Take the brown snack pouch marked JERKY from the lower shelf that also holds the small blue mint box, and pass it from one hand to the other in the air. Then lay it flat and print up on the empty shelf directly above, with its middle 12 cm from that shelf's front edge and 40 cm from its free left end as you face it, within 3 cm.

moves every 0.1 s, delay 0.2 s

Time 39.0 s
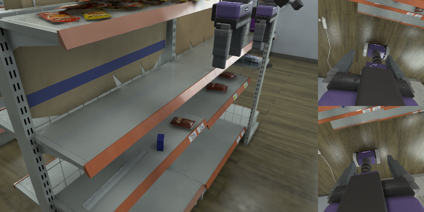C529 R589561468500600500556500583094e657504436 L540549393499600500556500583094e595504343

hold
R500502500 L500502500
R500506500e500506500 L500506500e500506500
R500512500e500513500 L500512500e500513500
R500518500e500519500 L500518500e500519500
R500522500e500521500 L500523500e500521500
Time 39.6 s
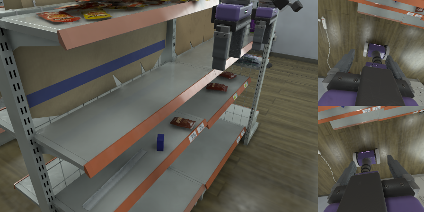C529 R589564468500600500556500583094e657506436 L540552393499600500556500583094e595507343

R500527500e500522500 L500527500e500522499
R500525500e500522500 L500525500e500521499
R500522500e500521500 L500521500e500521500
R500520500e500521500 L500520500e500521500
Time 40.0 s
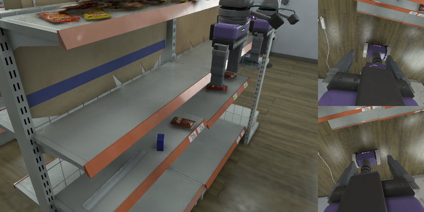C529 R589573468500600500556500583094e657513436 L540562393500600500556500583094e595513343

R500521500e500521500 L500521500e500521500
R500521500e500521500 L500521500e500521500
R500522500e500521500 L500521500e500521500
R500522500e500521500 L500521500e500521500
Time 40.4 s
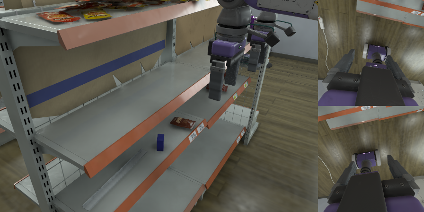C529 R589582468500600500556500583094e657522436 L540571393499600500556500583094e595522342

R500521500e500521500 L500521500e500521500
R500520500e500521500 L500521500e500521500
R500520500e500521500 L500521500e500521500
R500520500e500521500 L500520500e500521500
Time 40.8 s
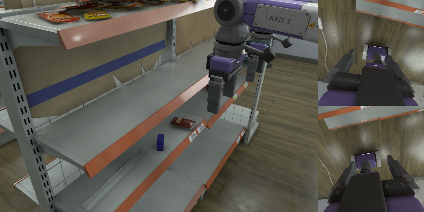C529 R589592468500600500556500583094e657534436 L540581393499600500556500583094e595534342

R500520500e500521500 L500520500e500521500
R500521500e500521500 L500520500e500521500
R500519500e500521500 L500518500e500521501
R500513500e500520500 L500513500e500520502
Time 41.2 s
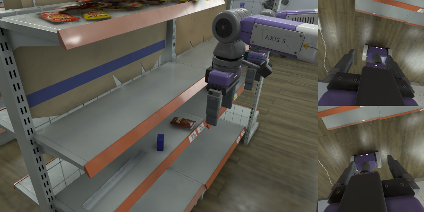C529 R589601468500600500556500583094e657542436 L540590393499600500556500583094e595543342

R500506500e500512500 L500507500e500512501
hold
hold
hold
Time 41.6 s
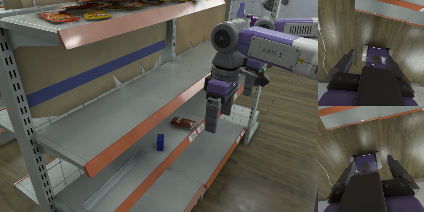C529 R589605468500600500556500583094e657548436 L540593393499600500556500583094e595548343

hold
R500502501
R499507505502499503500
R497514510504499507500
R495521516506498511500
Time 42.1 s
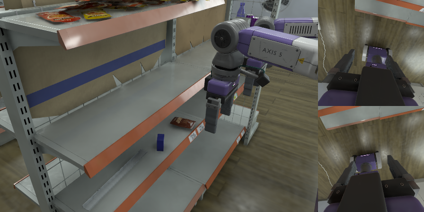C529 R589605468499600500556500583094e658548437 L540593393499600500556500583094e595548343

R494528521507497513500
R493532524508497515500
R492533525509497517500
R492532525510496517500
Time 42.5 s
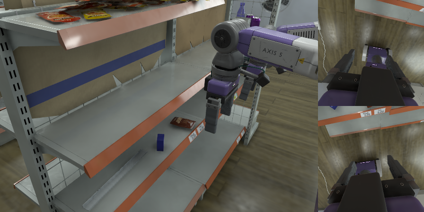C529 R587615475483598509553501585094e664547438 L540593393500600500556500583094e595548343

R492532525510496517500
R491533525509496517500
R490534525509497517500
R487535527510497517500
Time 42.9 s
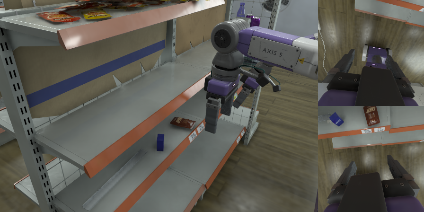C529 R583629486459589520548502588094e667547441 L540593393500600500556500583094e595548343

R485536528510497517500
R481537529509497516500
R476537530508497515500
R468535528506498511500
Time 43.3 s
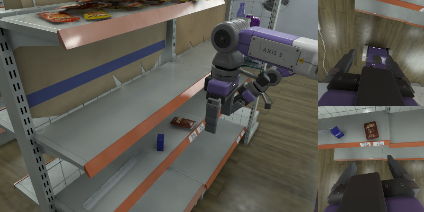C529 R577644497439574529543501590094e663555454 L540593393499600500556500583094e595548343

R463532525503499507500
R457528521502499504500
R456525521
R454521520
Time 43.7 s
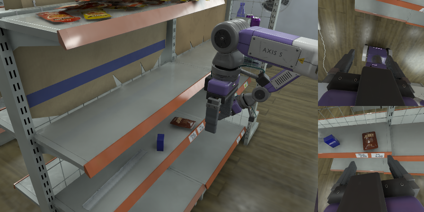C529 R564658508429563532541500591094e653572467 L540593393499600500556500583094e595548343

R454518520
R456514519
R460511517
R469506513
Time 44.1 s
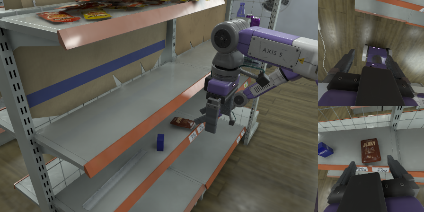C529 R545667517428562532540500591094e640589470 L540593393499600500556500583094e595548343

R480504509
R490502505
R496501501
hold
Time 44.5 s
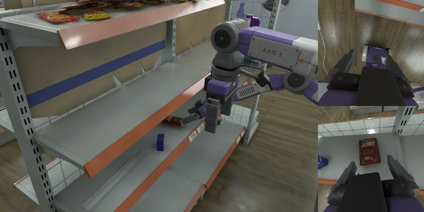C529 R534669522428562532540500591094e633599470 L540593393499600500556500583094e595548343

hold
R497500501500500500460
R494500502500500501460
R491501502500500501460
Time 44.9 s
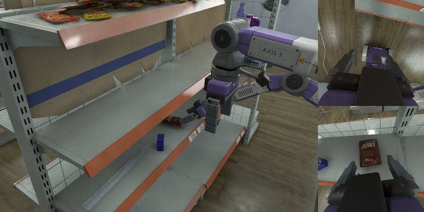C529 R533670522428562532541500591094e633599470 L540593393499600500556500583094e595548343

R491501503501500501500
R489500504501500502460
R489501504501500502460
R489501504501499501460
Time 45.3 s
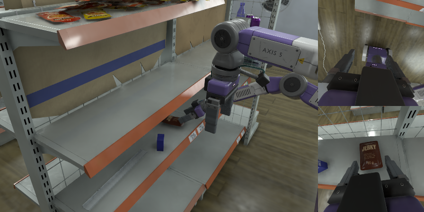C529 R529670523427560533540500591065e630604470 L540593393499600500556500583094e595548343

R489500503501499501460
R491500503500500501470
R492500503500500501500
R494501503500500501500
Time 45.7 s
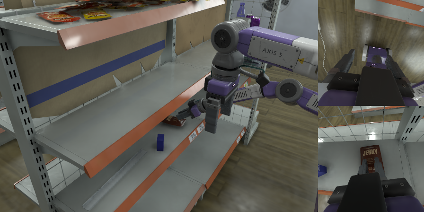C529 R525670525426559532540500592008e628610469 L540593393499600500556500583094e595548343

R496502502
R498505501
R499510500
R500513500
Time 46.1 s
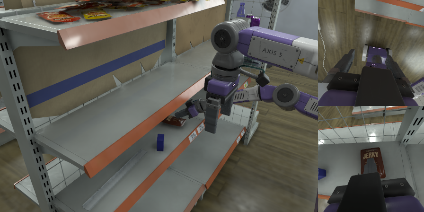C529 R522671526425558532540500592000e626614468 L540593393499600500556500583094e595548343

R501512500
R505510498
R511508495
R517504493
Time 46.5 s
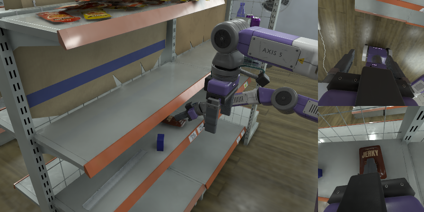C529 R523675525425558532540500592000e627616468 L540593393499600500556500583094e595548343

R519502491500500500500
R518502492
R514501494
R508495497
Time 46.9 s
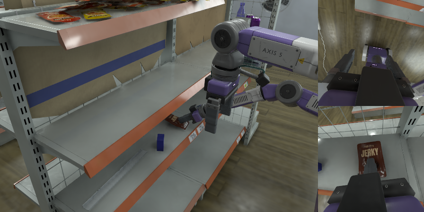C529 R529676522425557533540500592000e632607471 L540593393500600500556500583094e595548343

R502488499
R499483500499500499500
R497483501499500497540
R497489502499500497540
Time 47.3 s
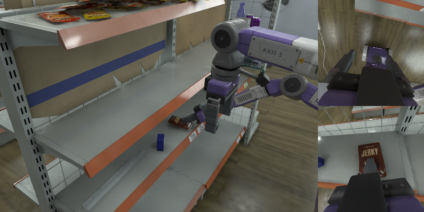C529 R532673521425557533540500592000e633602471 L540593393500600500556500583094e595548343

R496495501499500497540
R498500501499500498540
R499500500499500499540
R500500500500500500540
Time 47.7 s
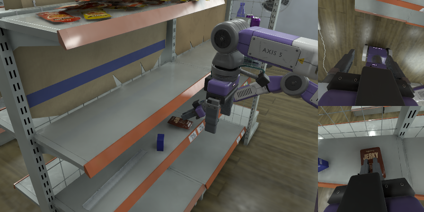C529 R531669522428561532540500592028e632601470 L540593393499600500556500583094e595548343

R500500500500500500540
R500500500500500500530
hold
hold
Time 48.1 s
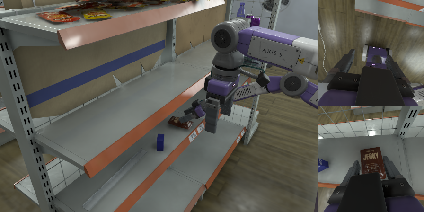C529 R531669522428562531540500592085e632601470 L540593393499600500556500583094e595548343

hold
R494506502
R489513504
R490519504
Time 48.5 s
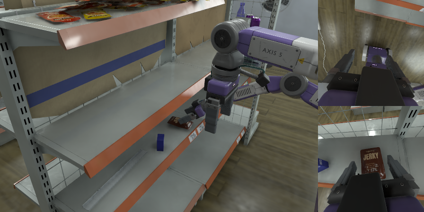C529 R530670522428561531540500592094e631602470 L541593393499600500556500583094e595548343

R495518503
R499514501
R500509500
hold
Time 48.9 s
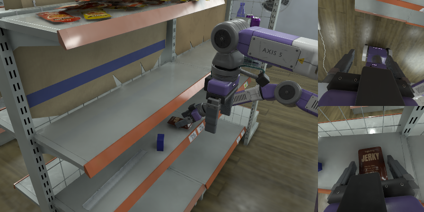C529 R527677523428562531540500592094e628611469 L540593393499600500556500583094e595548343

hold
hold
R500500500500500500460
R500500500500500500460
R500500500500500500460
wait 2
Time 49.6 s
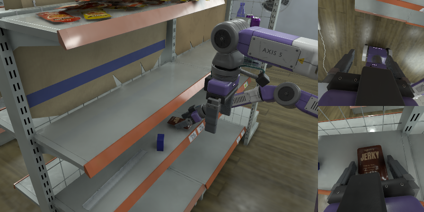C529 R527678523428561531540500592094e628612469 L540593393499600500556500583094e595548343

R500500500500500500460
R500500500500500500490
R500500500500500500490
R500500500500500500490
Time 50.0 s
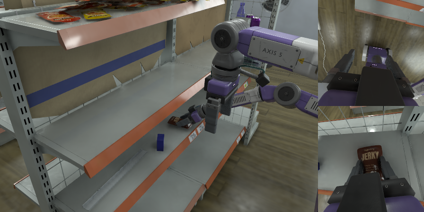C529 R527678523428561531540500592054e628612469 L540593393499600500556500583094e595548343

R500501500500500500490
R500501500500500500490
hold
R500500500500500500497
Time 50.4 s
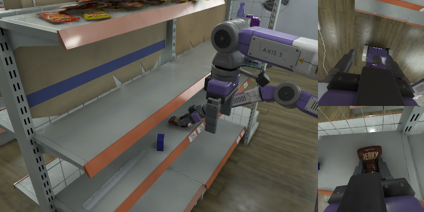C529 R527678523428561532540500592037e628612469 L540593393499600500556500583094e595548343

hold
R501496500
R502488499
R504482498
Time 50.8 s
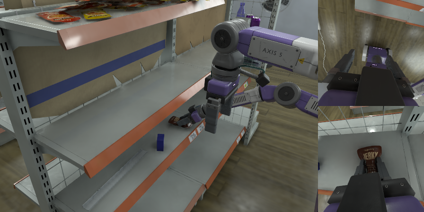C529 R527678523428561531540500592035e628611469 L540593393500600500556500583094e595548343

R507481497
R507488497
R503494498
hold
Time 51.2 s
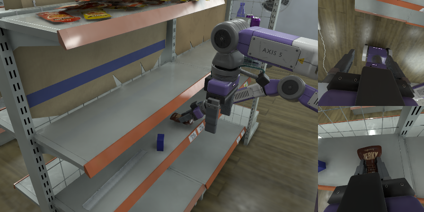C529 R530671522428561532540500592035e631603470 L540593393499600500556500583094e595548343

hold
R508498494500499500500 L501501501503500498476
R518497486500497500500 L502502502505500496500
R528494478500496500500 L503503502508500494500
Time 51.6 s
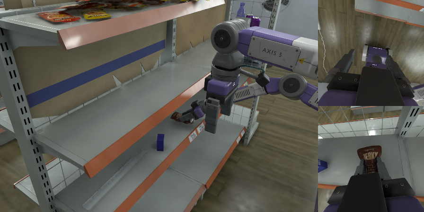C529 R530671522428561531540500592035e631602469 L540593393500600501556500583094e595548343

R535493472500495500500 L504504504511501492500
R539491468500493500500 L504505504513501491500
R541490465500492500500 L504505504514501490500
R540487463500491500500 L504505505515500489500
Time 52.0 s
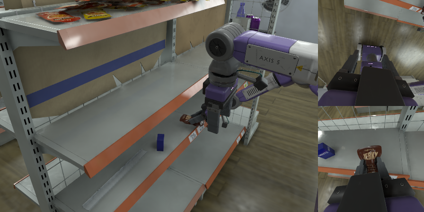C529 R545668510425561526533500594035e644587472 L542595394511598516556480581070e594548339

R536483461500489500500 L504505504515500489500
R532478459500487500500 L504504504514501490500
R529475458500485500500 L504504504514501490500
R523471457499483500500 L504504504514501490500
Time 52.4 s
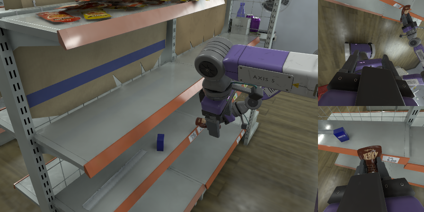C529 R561661494422561515519500598035e661575472 L544597396526589536551455573070e592549335

R517468457499481500500 L504504504514500490500
R511465459500480500500 L504503504514500490500
R507463462500480500500 L503503504514500489500
R504462464500480500500 L503503503514501489500
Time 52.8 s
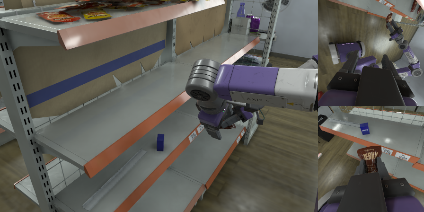C529 R569650478421561497497500600035e675572473 L545599398537577551545437563070e590550333

R502462465500480500500 L504503503514501490500
R501462465500480500500 L504502504514501490500
R501462465499480501500 L504502504514500490500
R501463466499480501500 L505502506514500490500
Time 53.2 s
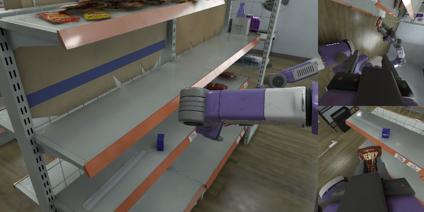C529 R571632460426562473465499594035e686577476 L547600400550556566533417545070e585554331

R502463466499480500500 L508502509514500489500
R502462465500480500500 L511502514514501489500
R502463465500480500500 L513501517514501490500
R503466468500482500500 L515500518513500491500
